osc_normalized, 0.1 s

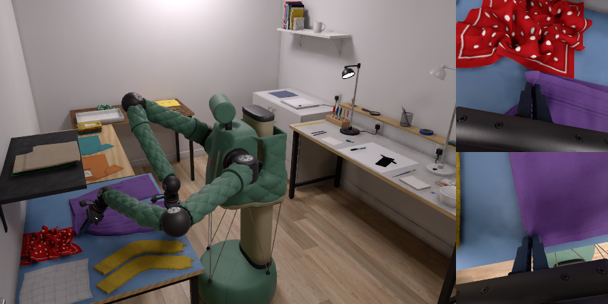R 469 212 25, 5 0 -100, 0 -100 0, 5. L 880 93 21, 64 0 -77, 0 -100 0, 4. Base. Camera 843 1719 1065, -38 -84 -40, -91 41 0

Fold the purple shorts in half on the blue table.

[0.000, -0.032, 0.087, 0.000, 0.000, 0.000, 1.00, 0.001, -0.030, 0.041, 0.000, 0.000, 0.000, 1.00, 0.000, 0.000, 0.000]
